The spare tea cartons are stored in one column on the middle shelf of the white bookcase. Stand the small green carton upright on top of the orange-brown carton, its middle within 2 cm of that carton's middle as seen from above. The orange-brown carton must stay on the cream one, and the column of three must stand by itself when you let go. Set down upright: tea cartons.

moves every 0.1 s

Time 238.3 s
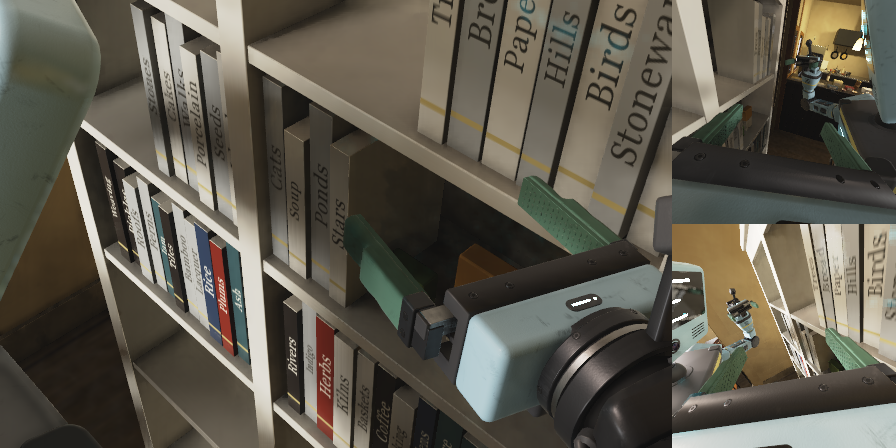C542 R515577342457508590590511542110e540647274 L434580406584512447446507416110e367647446

R500500500500500500462
R497502508503501498500
R492505520508504496500
R489509530511505494500
R487511534514506493500
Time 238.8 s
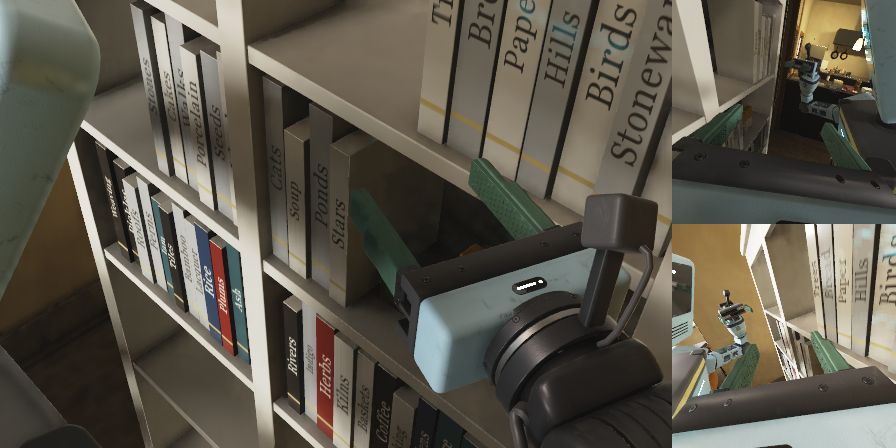C542 R511580352463499593593500537072e538652278 L434580406584512447446507416110e367647446

R486513532516505492500
R485515529516504492500
R485516527516504492500
R485517525516504492500
R485519523515504492500
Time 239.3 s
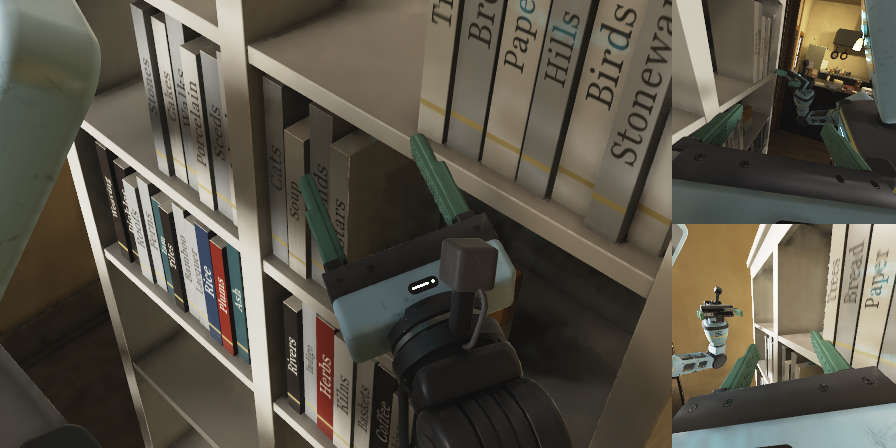C542 R503589367468477592593475526072e527671288 L434580406584512447446507416110e367647446

R485520521515505492500e466537513
R484520520515504492500
R484520519515504491500
R484522518515504492500
R484524518516505493500
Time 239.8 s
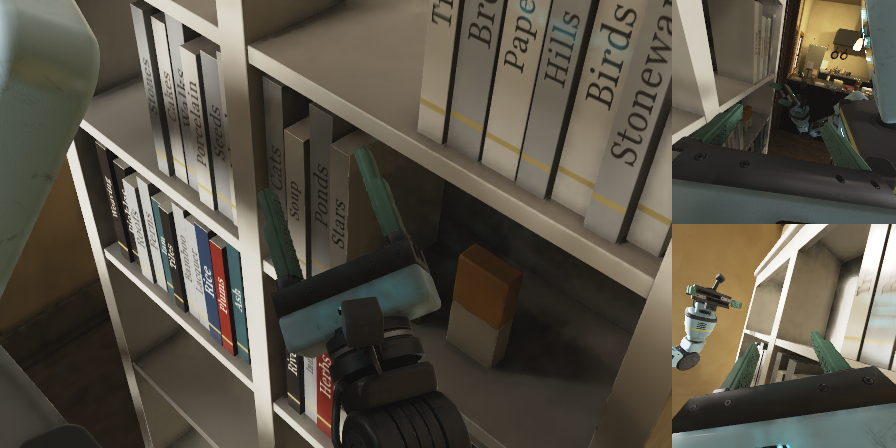C542 R494601378471455585589456508072e509689292 L434580406584512447446507416110e367647446

R488526519515507495500
R492530519514509499500
R498532516512510504500e473516486
R504530512508511509500
R510525507505510513500
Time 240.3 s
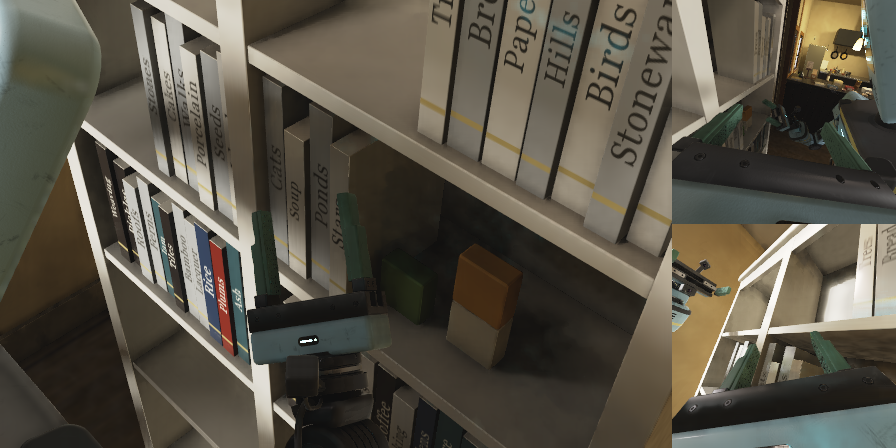C542 R493617386490437577591463482072e491699286 L434580406584512447446507416110e367647446

R512520502503507516500
R515519499502505517500
R517519497501504518500
R519520497500502518500
R521521497500500518500
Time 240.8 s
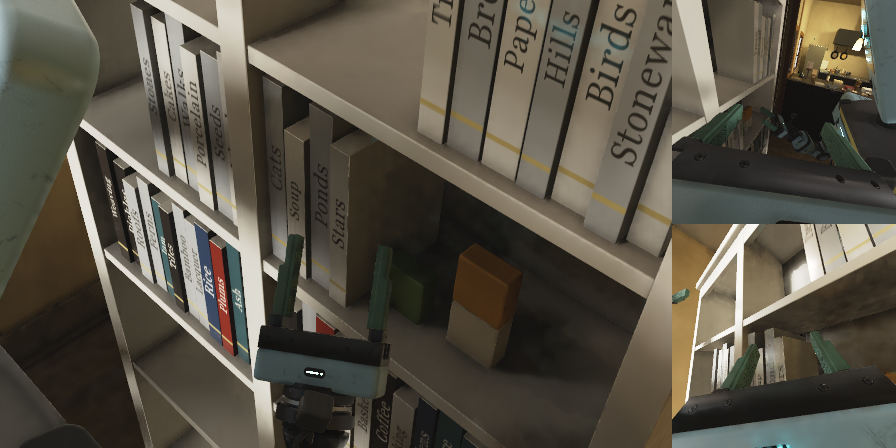C542 R502628385517437576596495474072e472705285 L434580406584512447446507416110e367647446

R523525498499500518500
R523528500498499517500
R523528501497502516500
R521526501495506514500
R515521502492510509500
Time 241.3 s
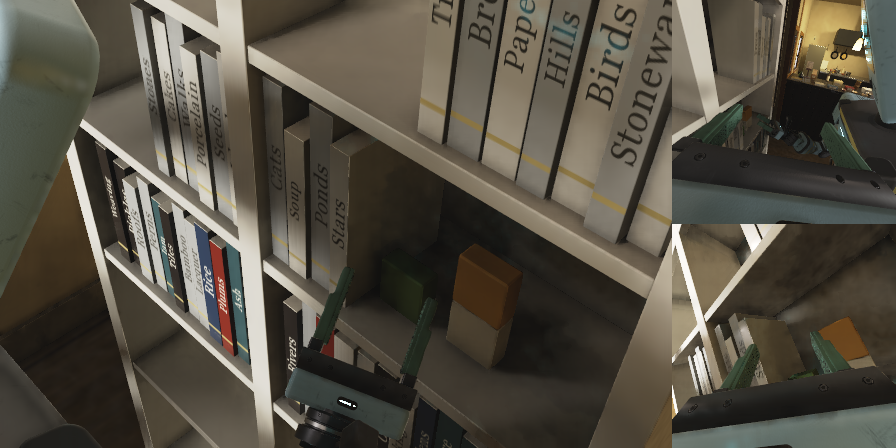C542 R514642385538449577592521468072e475705278 L434580406584512447446507416110e367647446

R507517504489512505500
R501514506487512502500
R500513507485511501500
R500512508484509500500
R500511510484508500500
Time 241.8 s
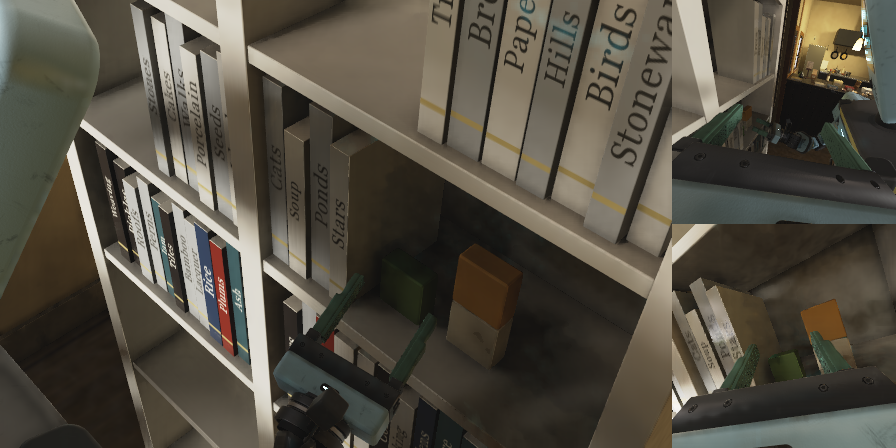C542 R515650389555471578583511445072e488701278 L434580406584512447446507416110e367647446

R500509512484507501500
R500506513484506501500
R500504510488504500500
hold
hold
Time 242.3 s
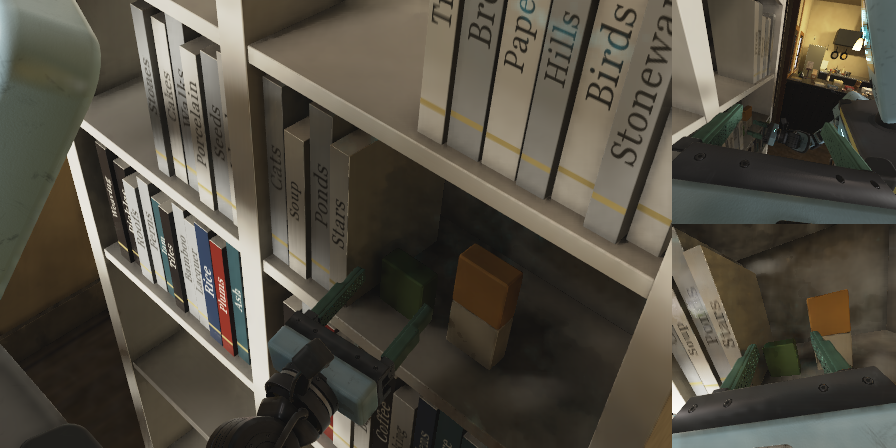C542 R515652393562487578578500438072e492699286 L434580406584512447446507416110e367647446

hold
R500500501499500501500
R501505505497499503500
R501510509494498504500
R502514512492498505500
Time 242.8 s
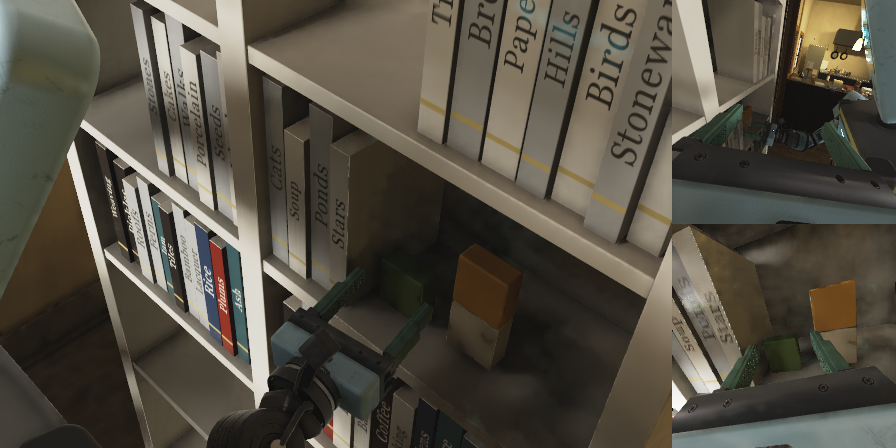C542 R515655396561495579580500439072e493698288 L434580406584512447446507416110e367647446

R502515514492498506500
R503515514492498506500
R504514512493499505500
R505510510496499503500
R506507508498499502500
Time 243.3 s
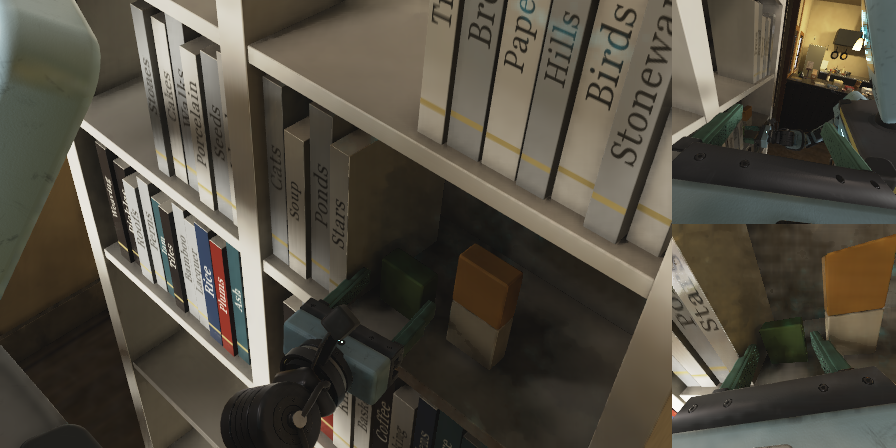C542 R517662402558509581581500442072e496696293 L434580406584512447446507416110e367647446

R507505507
R507503507
R507501508
R506500508
R506500506
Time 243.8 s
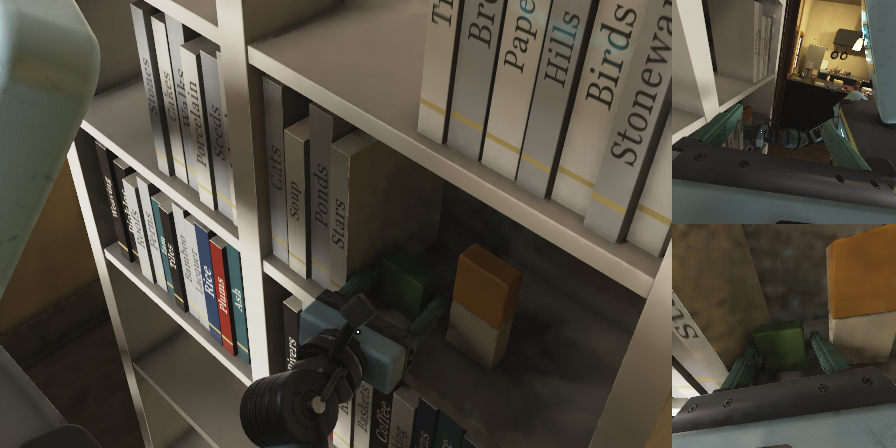C542 R521663406558510581581500442072e498695296 L434580406584512447446507416110e367647446

R505500505
hold
hold
hold
R500500500500500500480
hold
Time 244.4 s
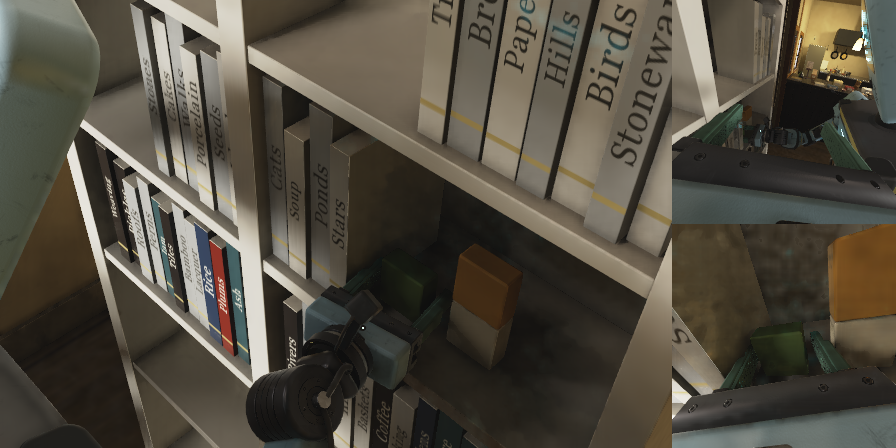C542 R522663407558510581581500442067e498694296 L434580406584512447446507416110e367647446

hold
hold
R499497498
R496491495
R494487490500501500500
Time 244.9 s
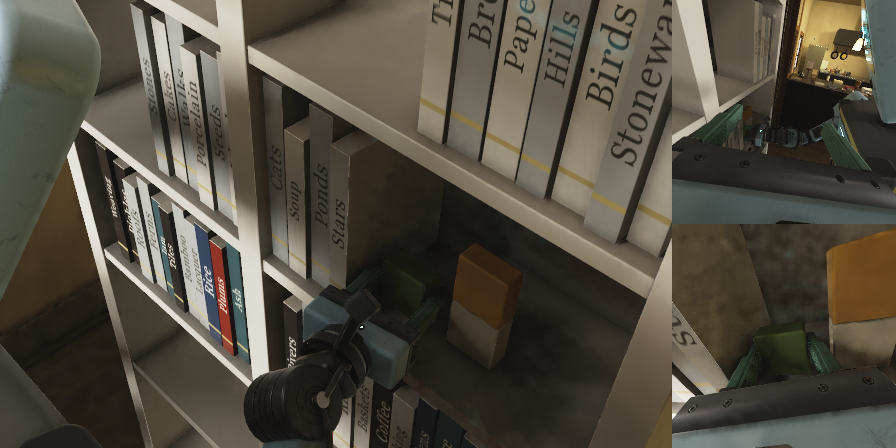C542 R521662406558510581581500442061e499694296 L434580406584512447446507416110e367647446

R492486484500502500500
R491484478500502500500
R490480474501503500500
R495473473501504500500e498500502
R502464477500505500500e504495512
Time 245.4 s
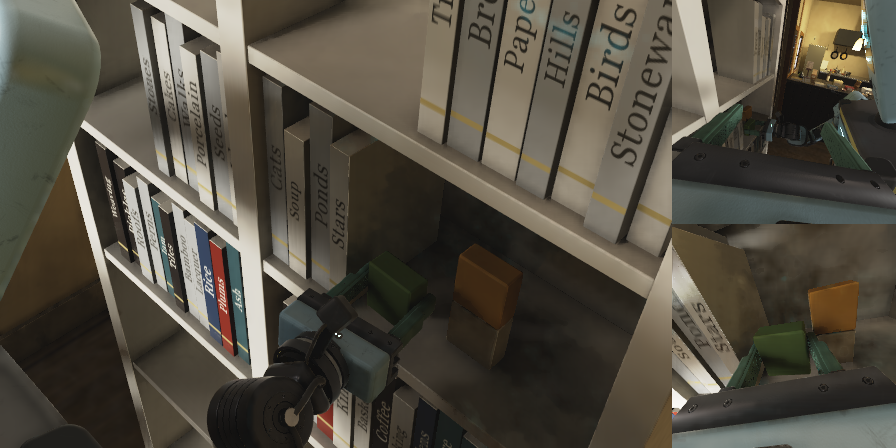C542 R517651394562509578578500438061e498695295 L434580406584512447446507416110e367647446

R509457482500505500500e511487522
R513455486499505500500e515482527
R518459491499504500500e516480526
R524467497500504500500
R529478504500504500500
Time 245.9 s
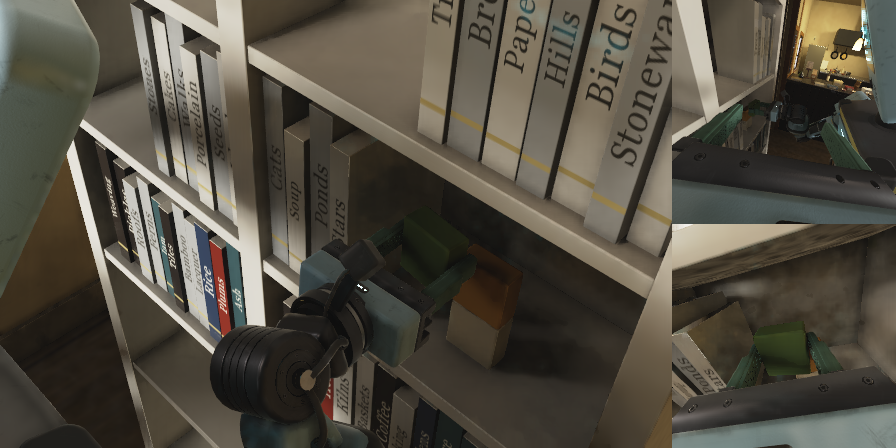C542 R525629388568510573573500432061e506685307 L434580406584512447446507416110e367647446

R531489510500503500500
R529498511
R523503509501501500500
R514503506
hold
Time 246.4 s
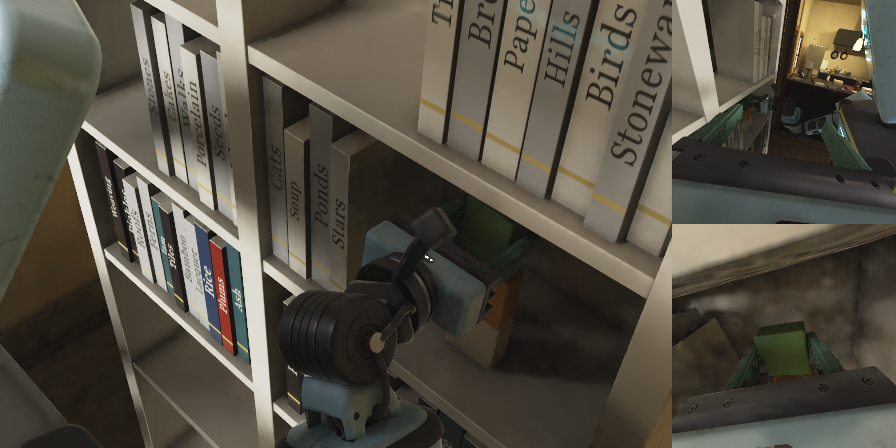C542 R539627393571510570571501429061e511681308 L434580406584512447446507416110e367647446

R501500500
hold
hold
R500504501500495500500
R500507502500489500500e505504483
R500507501500488500500e505504481
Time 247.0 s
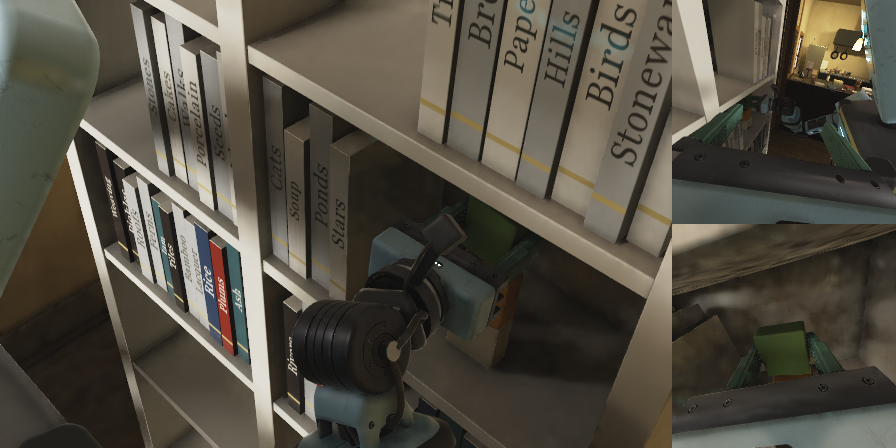C542 R539629393565510575576501435061e512682304 L434580406584512447446507416110e367647446

R499506500500490500500
R499505500
R500505500
hold
hold
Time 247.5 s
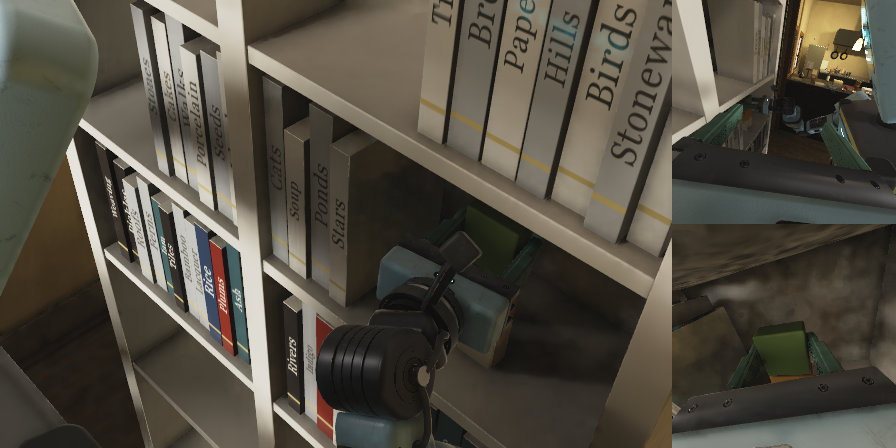C542 R539631393558510581581501442061e513683299 L434580406584512447446507416110e367647446

hold
R500502501500500500523
hold
hold
hold
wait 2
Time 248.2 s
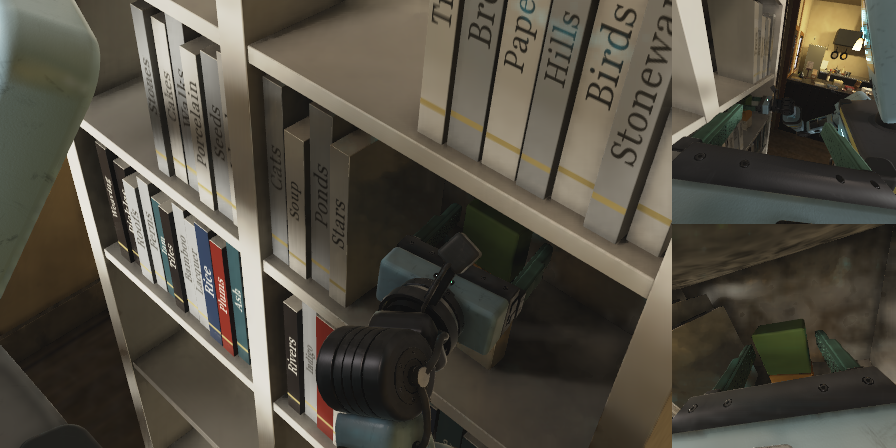C542 R539631393558510581581500442084e513683299 L434580406584512447446507416110e367647446

R497499496
R490498490
R482498484500501500500
R475499479501503500500e489510499
R471500479501507499500e482512507
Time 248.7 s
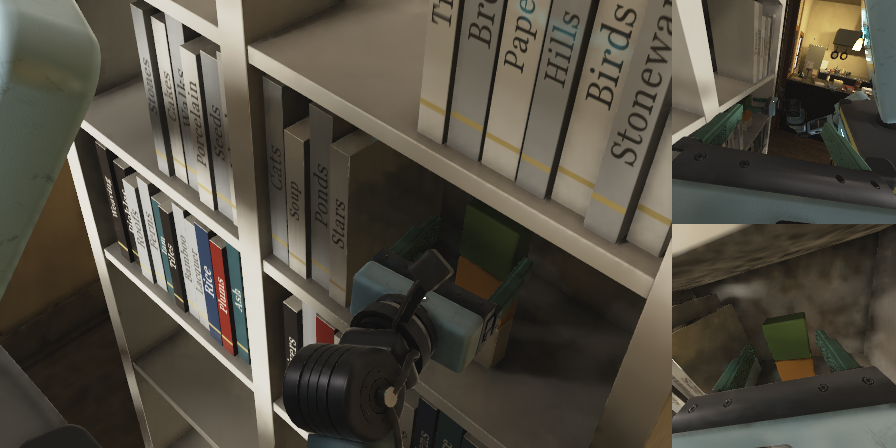C542 R531631387559509580580501440084e511686297 L434580406584512447446507416110e367647446

R471501481501512499500e478511516
R473500485501514499500e477507522
R477500488501514500500
R484500492501511500500
R493500497500506500500
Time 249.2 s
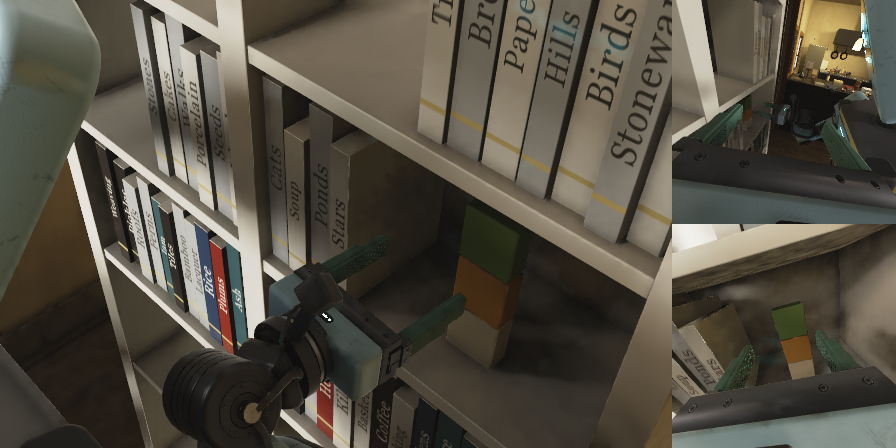C542 R518631379576507565565501424084e500690307 L434580406584512447446507416110e367647446

hold
hold
hold
hold
hold
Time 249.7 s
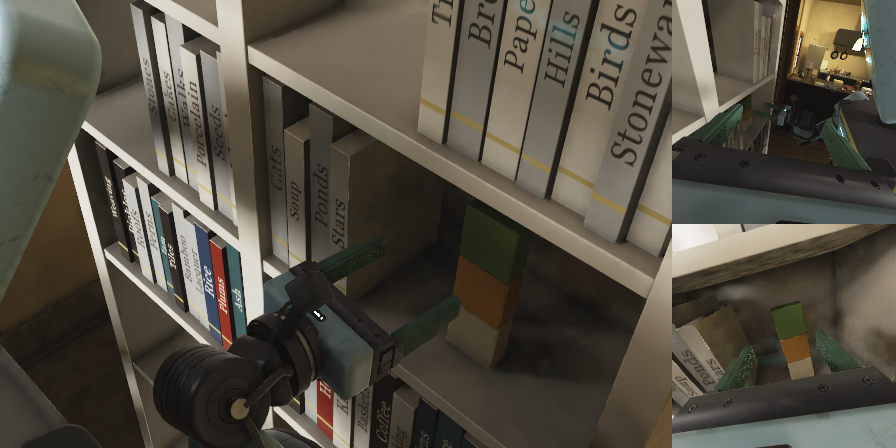C542 R518631379577507563564500423084e500690308 L434580406584512447446507416110e367647446

hold
hold
hold
hold
hold
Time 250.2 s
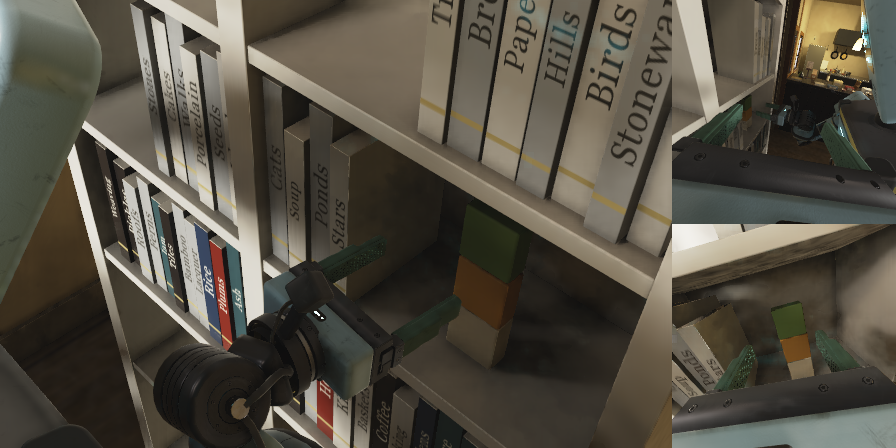C542 R518631379577507564564500423084e500690308 L434580406584512447446507416110e367647446

done
